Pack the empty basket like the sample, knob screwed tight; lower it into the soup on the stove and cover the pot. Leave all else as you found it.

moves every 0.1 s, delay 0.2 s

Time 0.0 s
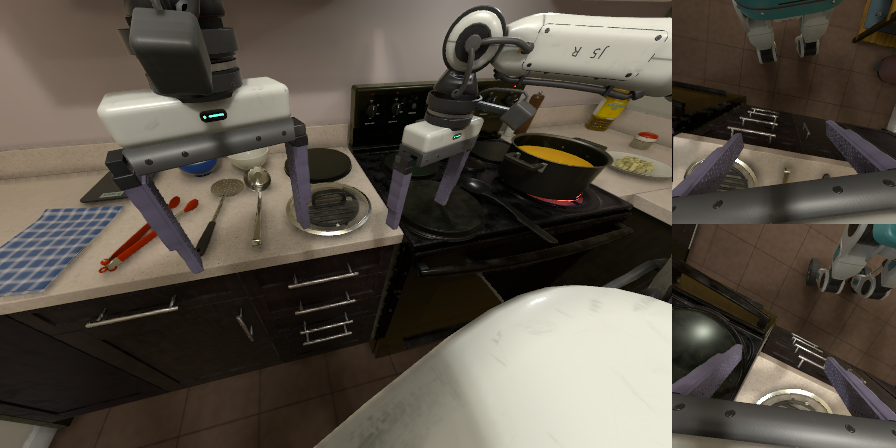C542 R540571338500600500415500448128e607509304 L471553301500600500415500447128e416496252 E468542

hold
E509499
E533498
E566496
E598494
E621492
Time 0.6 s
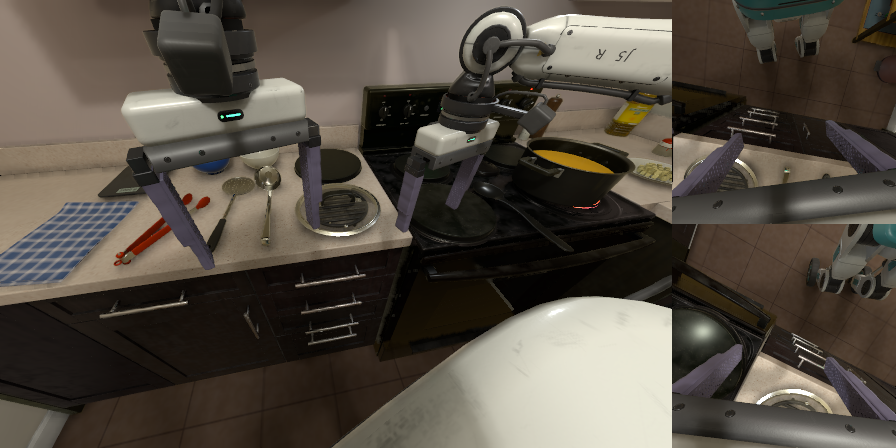C541 R552571332500600500409500458128e615510290 L480553304500600500409500458128e419496261 E474542

E630492
E624492
E603494
E569496
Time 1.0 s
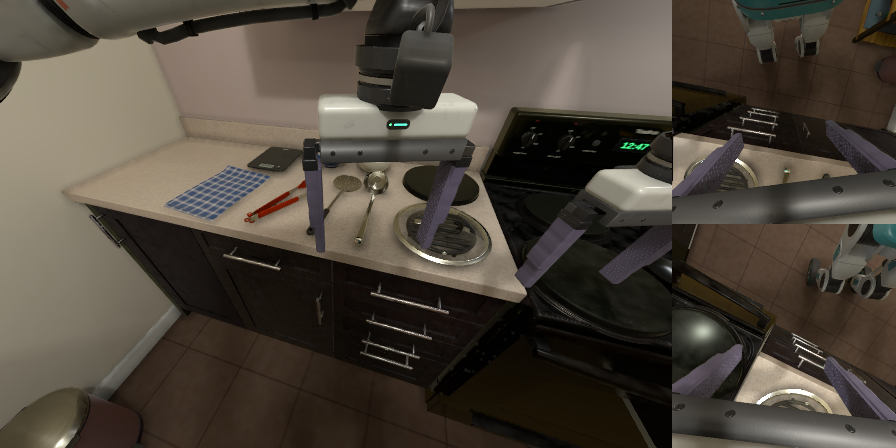C539 R597572289500600500401500511128e629510221 L521554302500600500401500510128e446497296 E505540

hold
hold
hold
hold
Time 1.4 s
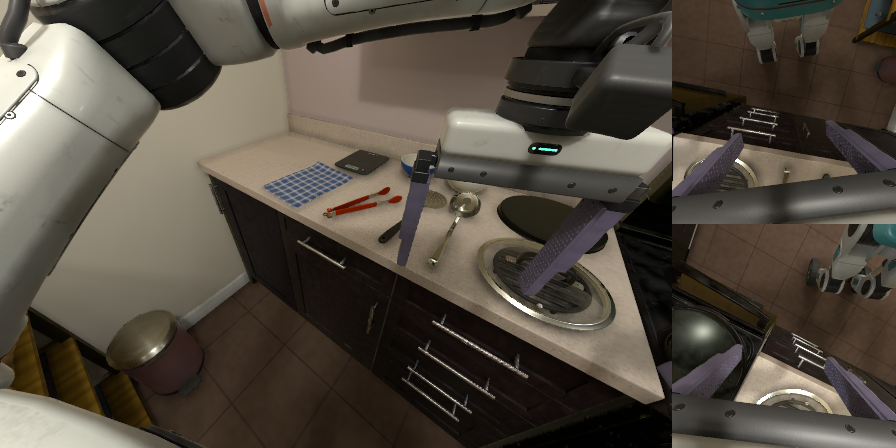C539 R608572264500600500406500534128e623511190 L537554294500600500406500533128e463497306 E519539

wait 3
B500500499
B500500496
B500500491
B500500486
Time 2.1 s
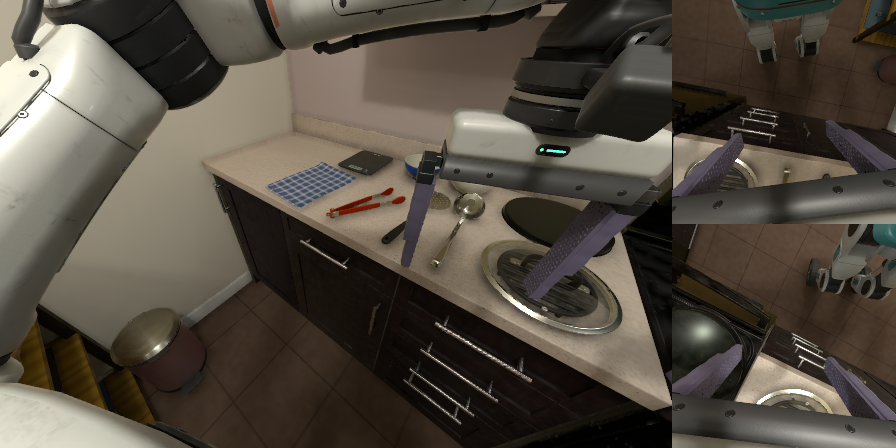C539 R608572263500600500406500534128e623511190 L537554294500600500406500534128e464497306 E519539

B500500482
B500500478
B500500474
R500500499 B500500470
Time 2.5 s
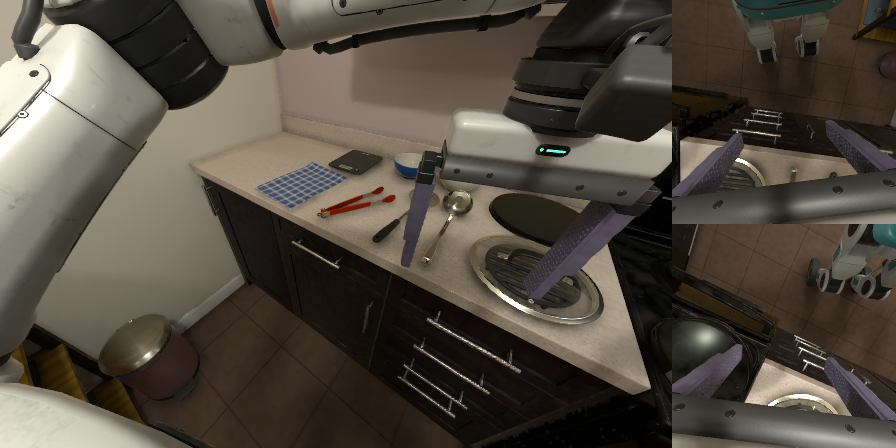C539 R608572263500600500406500534128e623511191 L537554294500600500406500534128e463497306 E519539

B500500466
B500500462
B500500458
L501500500 B500500454
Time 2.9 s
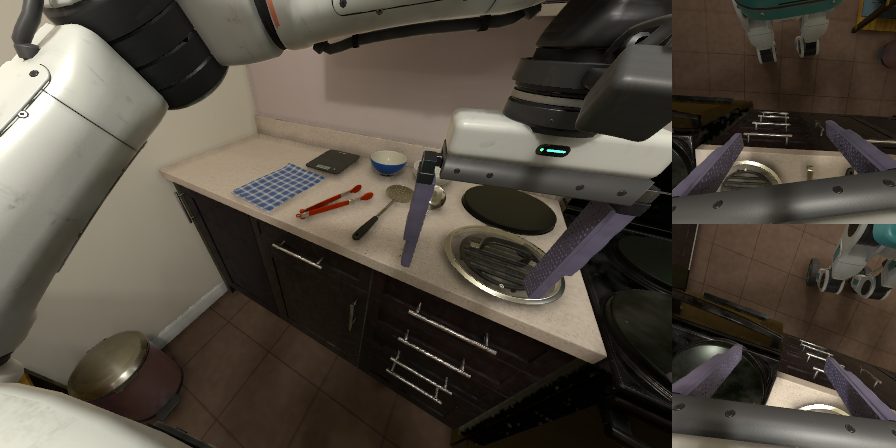C539 R608572263500600500406500534128e623511189 L537554294500600500406500534128e464497306 E519539

B500500450
B500500447
L500500499 B500500444
B500500441
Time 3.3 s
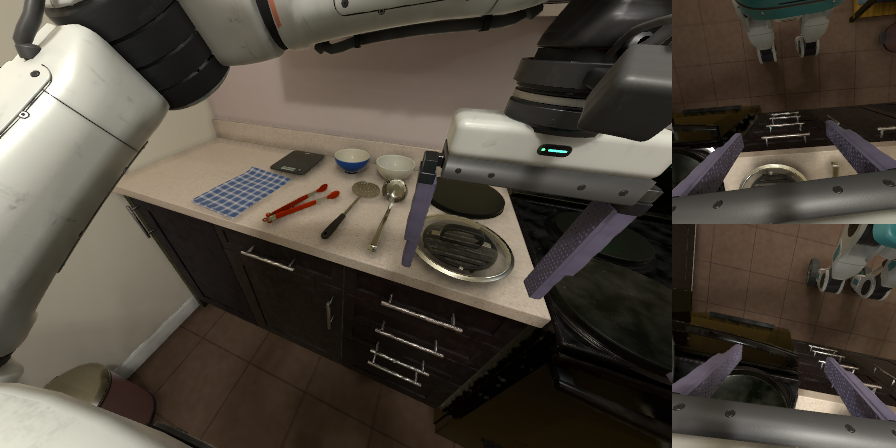C539 R608572263500600500406500534128e623511189 L537554294500600500406500534128e464497306 E519539

R501500499 B500500437
B500500434
B500500432
B500500429
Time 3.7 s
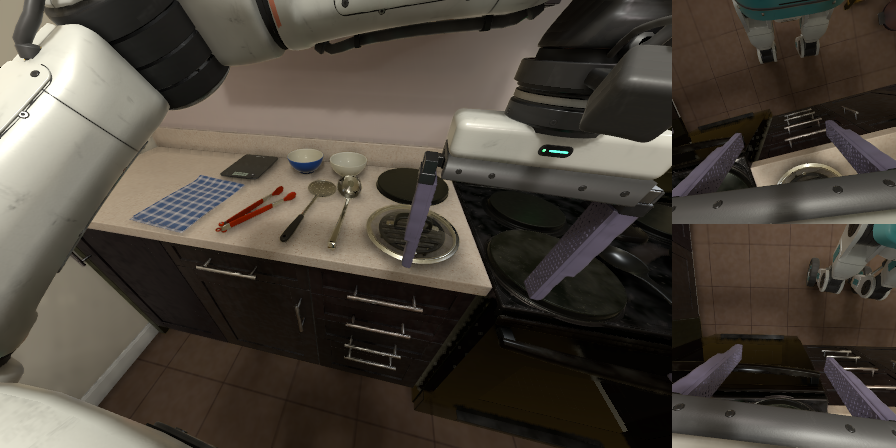C539 R608572263500600500406500534128e624511193 L537554293500600500406500534128e462497305 E519539

B500500427
B500500425
B500500423
B500500421
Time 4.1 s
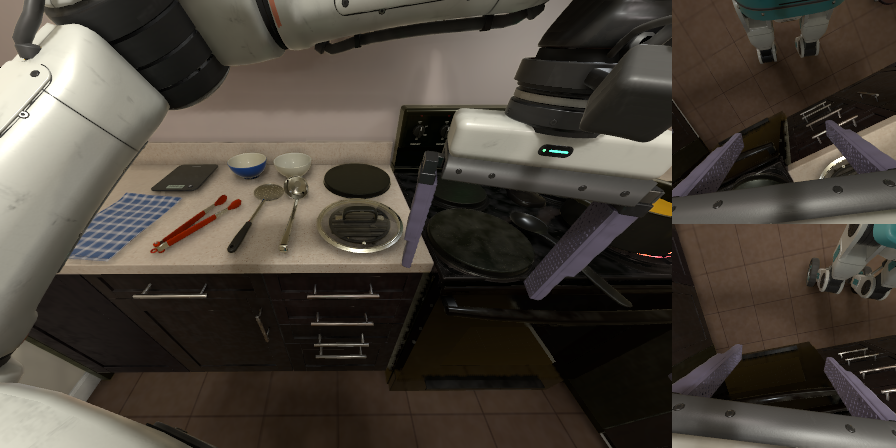C539 R608572263500600501406500534128e623511189 L537554294500600500406500534128e464497306 E519539

B500500419
B500500418
B500500417
B500500416
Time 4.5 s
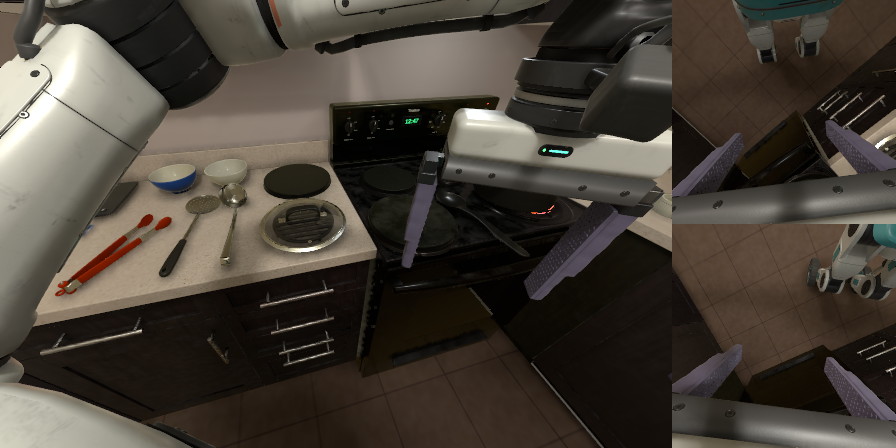C539 R608572263500600501406500534128e623511189 L537554294500600500406500534128e464497306 E519539

B500500415
B500500415
B500500415
B500500415
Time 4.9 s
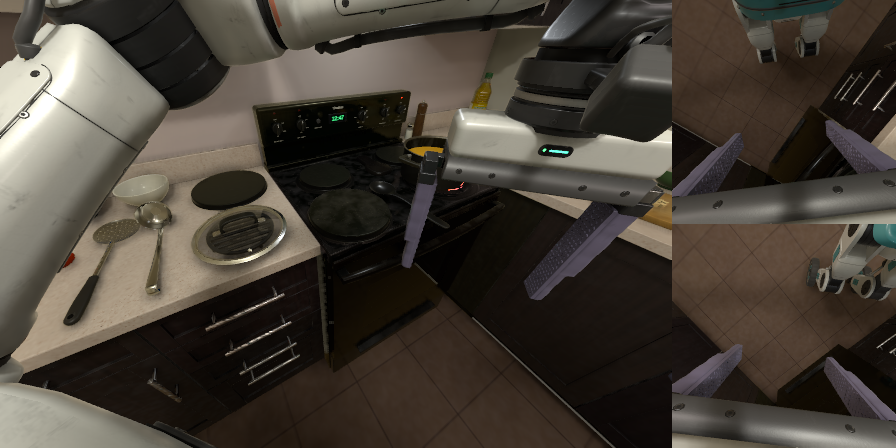C539 R608572263500600501406500534128e623511189 L537554294500600500406500534128e464497306 E519539

B500500415
B500500415
B500500416
B500500417
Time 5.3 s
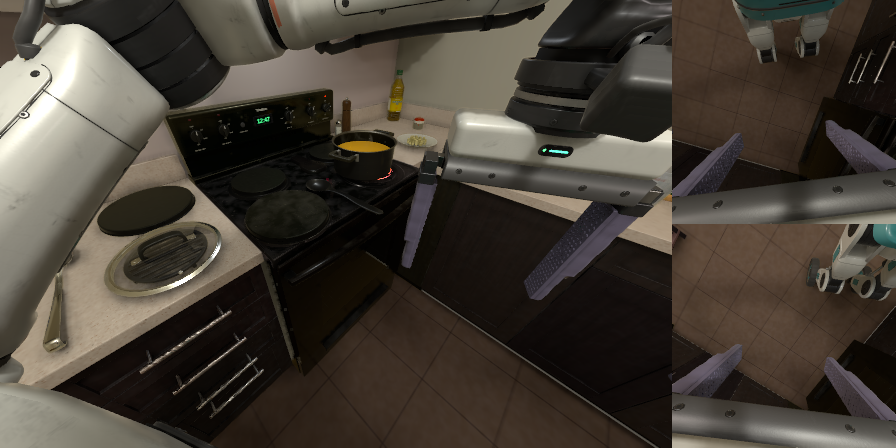C539 R608572263500600501406500534128e623511189 L537554294500600500406500534128e464497306 E519539

B500500418
B500500419
B500500421
B500500422
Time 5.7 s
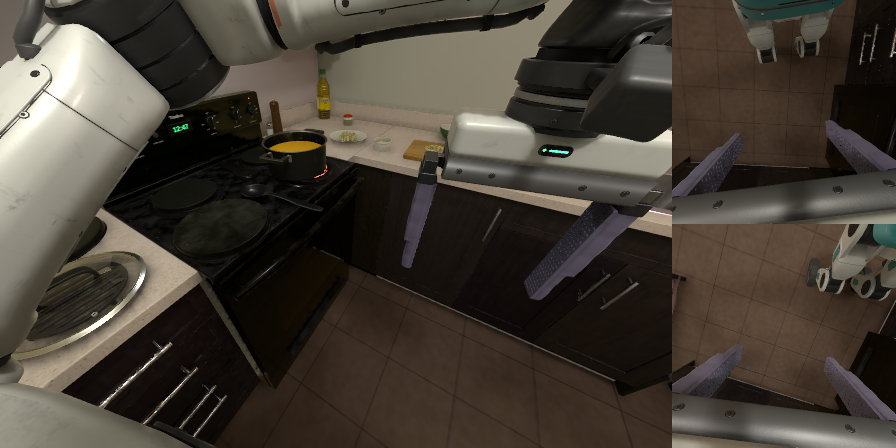C539 R608572263500600501406500534128e623511189 L537554294500600500406500534128e464497306 E519539

B500500424
B500500427
B500500429
B500500432
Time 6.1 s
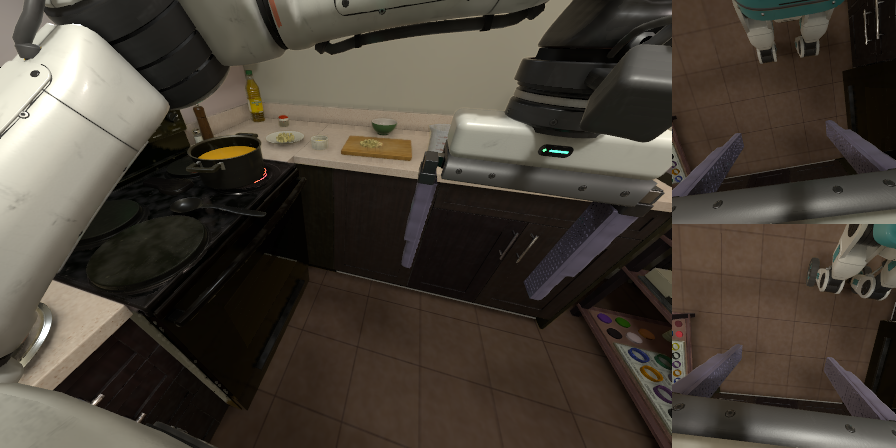C539 R608572263500600501406500534128e623511189 L537554294500600500406500534128e464497306 E519539

B500500434
B500500437
B500500440
B500500444
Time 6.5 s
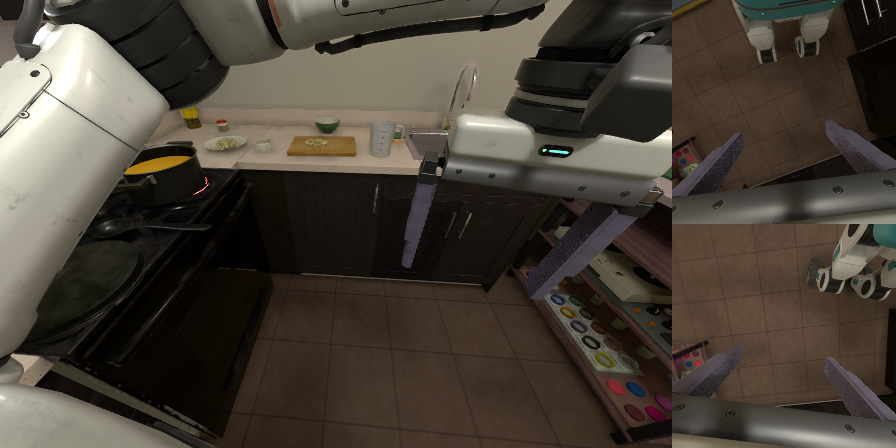C539 R608572263500600501406500534128e623511189 L537554294500600500406500534128e464497306 E519539

B500500447
B500500450
B500500454
B500500458
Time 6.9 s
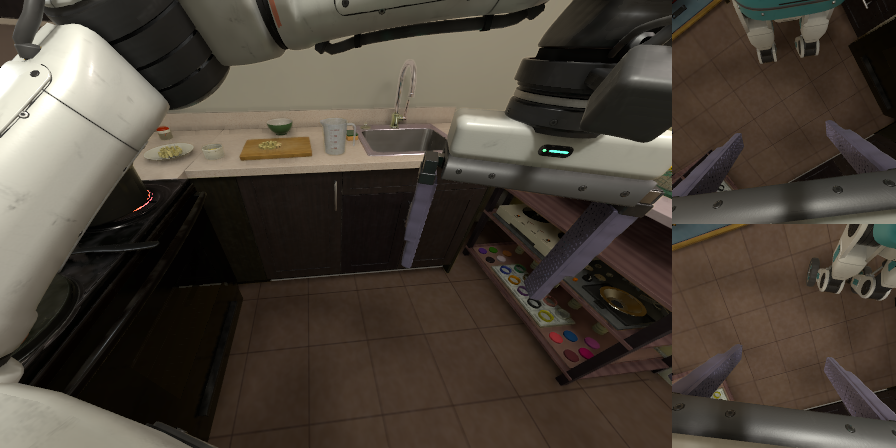C539 R608572263500600501406500534128e623511189 L537554294500600500406500534128e464497306 E519539

R499500501 B500500462
B500500466
B500500470
B500500473
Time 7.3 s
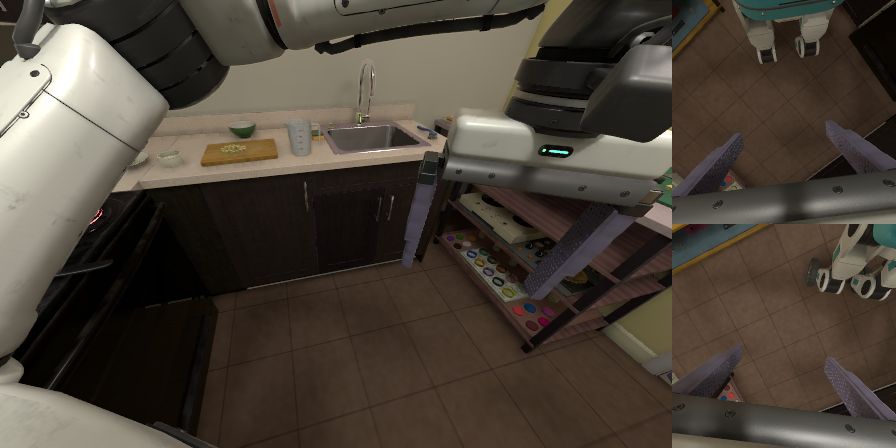C539 R608572263500600500406500534128e623511189 L537554294500600500406500534128e464497306 E519539

B500500478
L499500501 B500500482
R500500501 B500500487
B500500491
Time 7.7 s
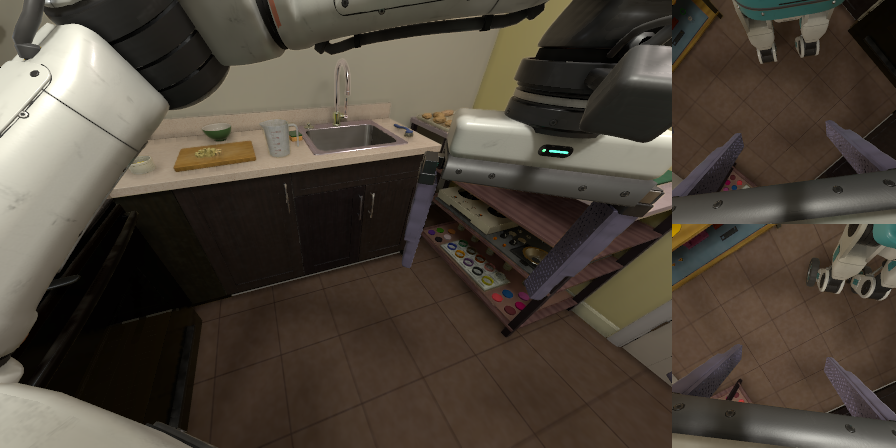C539 R608572263500600500406500534128e623511189 L537554294500600500406500534128e464497306 E519539

B500500495
hold
hold
hold
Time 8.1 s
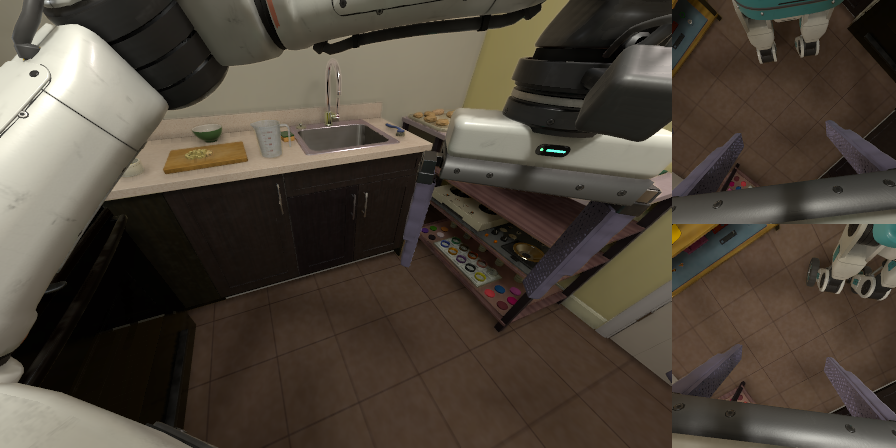C539 R608572263500600500406500534128e623511190 L537554294500600500406500534128e464497306 E519539

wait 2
R501500499500501501500
R502500498501502501500
R503499498501502501500e500503494
R503499497501502502500e499501494
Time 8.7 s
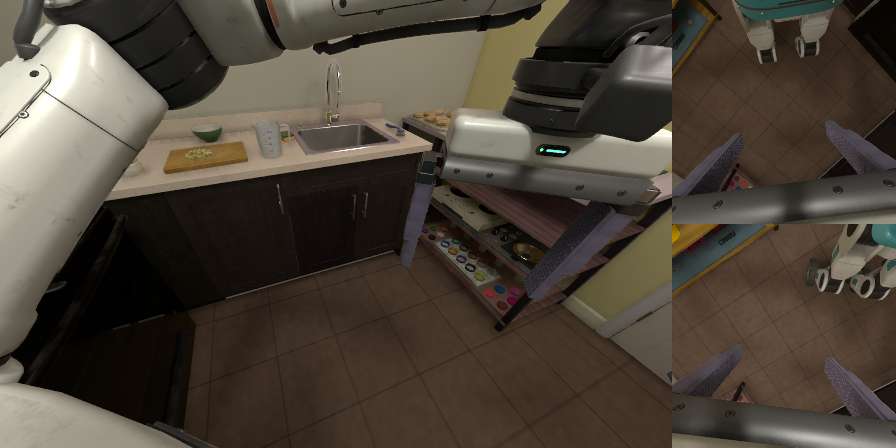C539 R608572263499600501406499535128e624512189 L537554294500600500406500534128e464497306 E519539

R503499497501503502500e500503493
R504500497501504502500
R504501497501504503500e501508492
R504500497502504504500e500508490
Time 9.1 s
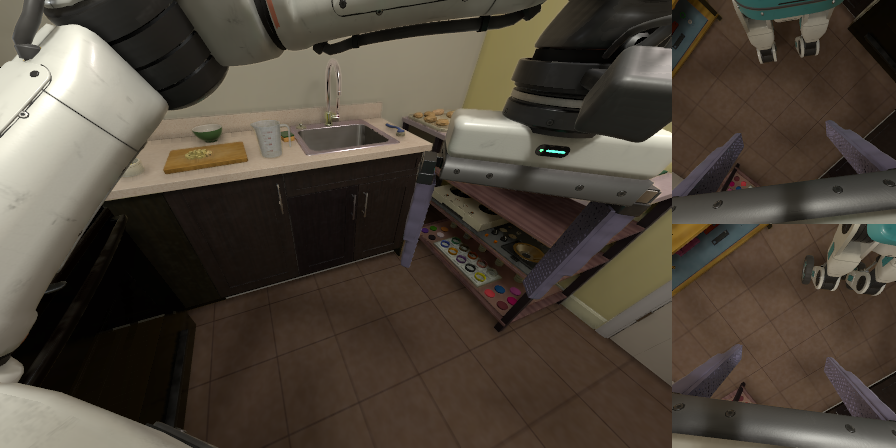C539 R610572262496600503408495540128e624514186 L537555294500600500406500534128e464497306 E519539

R503500497502505504500e500508490
R502501497502505505500e500509491
R502502497502504505500e500510492
R501502498502503506500e501513492
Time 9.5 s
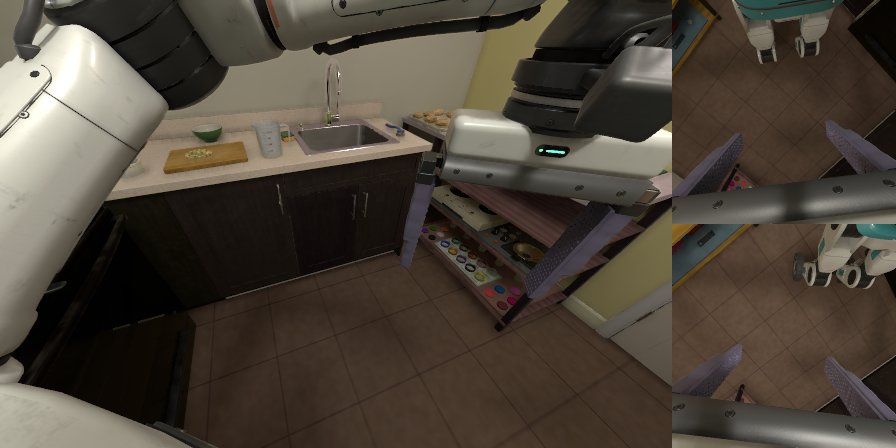C539 R611572260491599506411489545128e624517183 L537555294500600500406500534128e464497306 E519539

R499502499502503506500e502515494
R498503501503503506500e502516496
R496503503503503507500
R495503504502502507500e503518500
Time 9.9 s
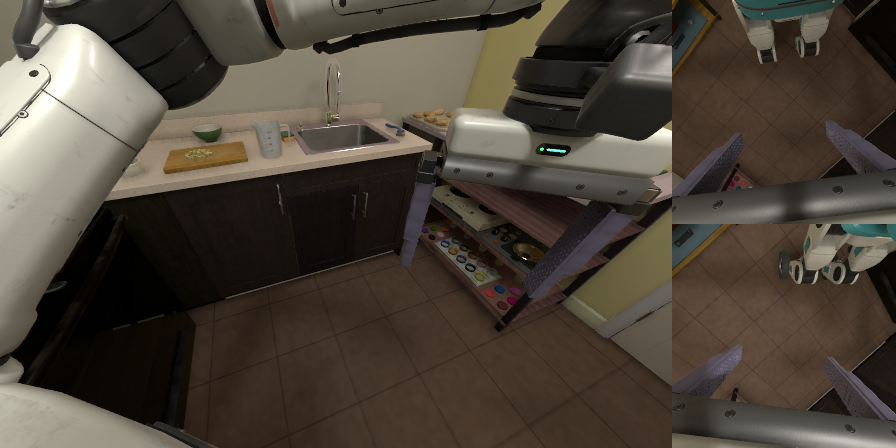C539 R611573260481597512416478549128e624525179 L537554294500600500406500534128e464497306 E519539

R493503505502501507500e503518501
R491503507502500508500e504519504
R489502509502499508500e504518507
R488501510502498507500
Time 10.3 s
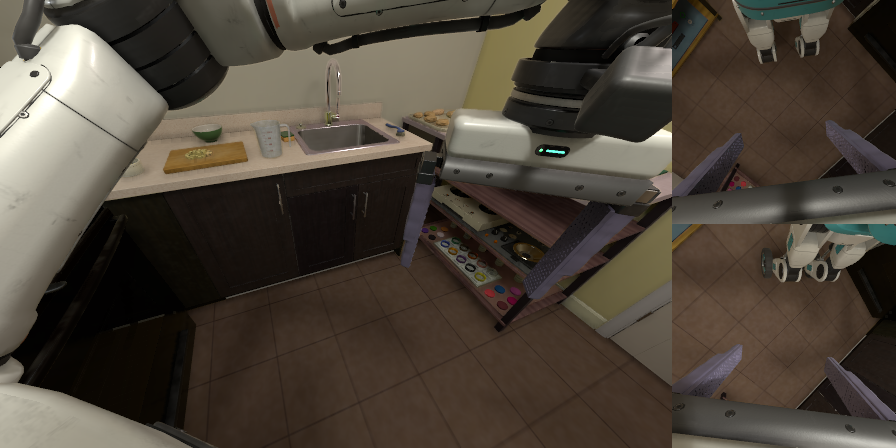C539 R608574262470594516420466550128e626532180 L537554294500600500406500534128e464497306 E519539

R487500511502497506500e504515511
R486498513502496506500e504512514 Le500498500
R484497514502496505500e504508517
R483495515501495504500e504507520 Le500499499
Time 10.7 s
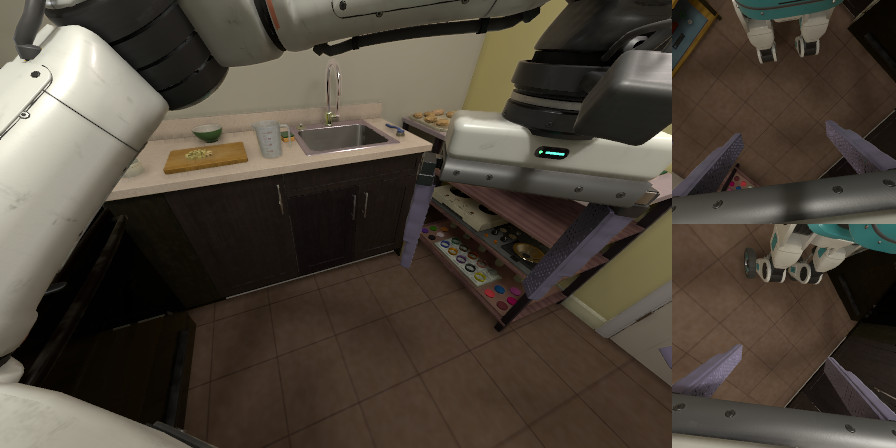C539 R602575267460590517422457545128e627540185 L537555294500600500406500534128e464497306 E519539

R483495514500494503500e504504521 Le500499498
R484494514501494502500e504500522
R484493513500494501500e503498522
R485491512500493500500e502494522 Le501503502
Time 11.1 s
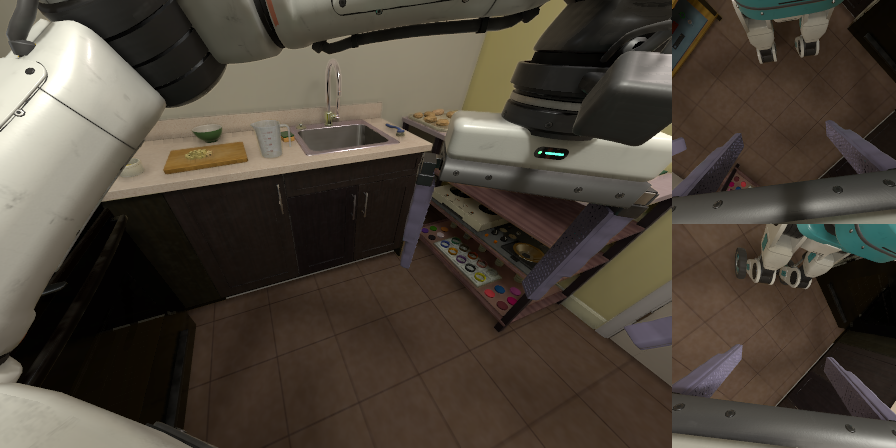C539 R595573274454588514420453538128e629541194 L537555294500600500406500534128e464497306 E519539

R486491512500493499500e501490521 Le501504502
R488490511499494497500e500487521 Le499502501
R489489509499495496500e499485519
R491489508499495495500e498481518
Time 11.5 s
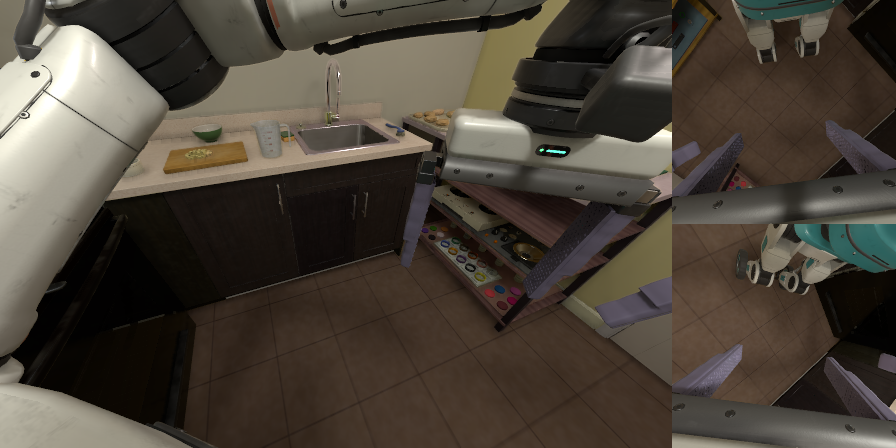C539 R589568279455589508416455530128e630537204 L537554294500600500406500534128e464497306 E519539

R493489507499496494500e497479517
R496489506499497494500e496478515
R498488505498497493500e496478511
R500488503499498492500e495477509
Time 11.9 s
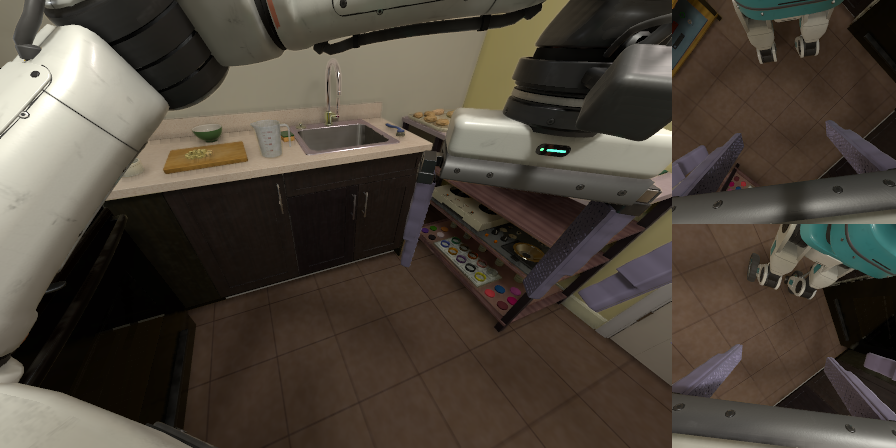C539 R586563282462593504411463525128e629528212 L537554294500600500406500534128e464497306 E519539

R502488503499499492500e494476507
R503488502499500492500e493475505
R505487501499500492500e492475504
R506487500499501492500e492477501
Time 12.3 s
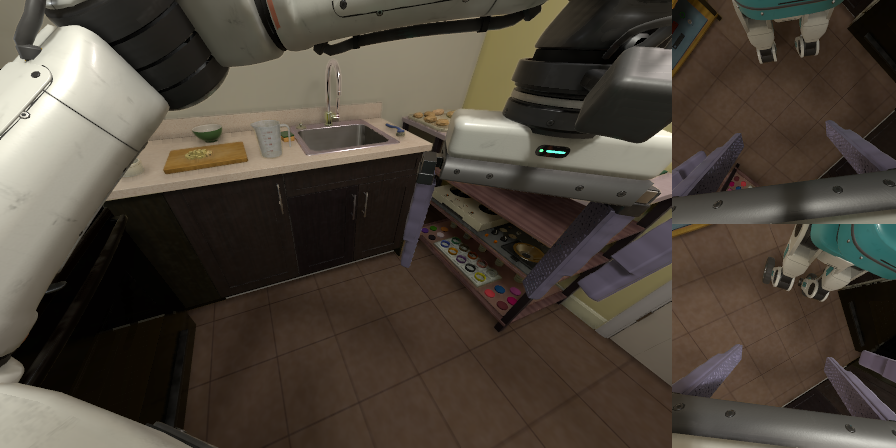C539 R587558284474597501406475524128e626517215 L537555294500600500406500534128e464498306 E519539

R507487500499502493500e492478500
R508487499499502493500e492480499
R508488498500502493500e492481497
R507489498500502493500e492482497
